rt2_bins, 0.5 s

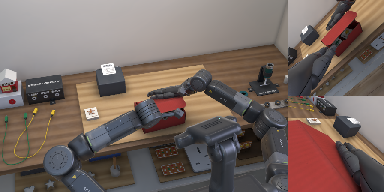R 666 -84 867, -11 26 -96, 86 51 4, 30, tips 55 104 75, 27 143 96, 4 154 102, -18 145 97, -40 123 85. L 469 61 950, -13 3 -99, -97 21 14, 30, tips 56 -104 75, 27 -143 97, 4 -153 102, -18 -145 98, -40 -122 87. Base. Camera -382 370 1986, 70 -24 -67, -32 -95 0

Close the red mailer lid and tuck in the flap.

0 128 128 128 128 128 128 176 129 128 128 128 128 128 128 128 128 128 128 128 128 128 128 128 128 128 129 128 128 114 144 171 155 126 144 143 129 147 141 130 174 146 131 151 143 128 128 128
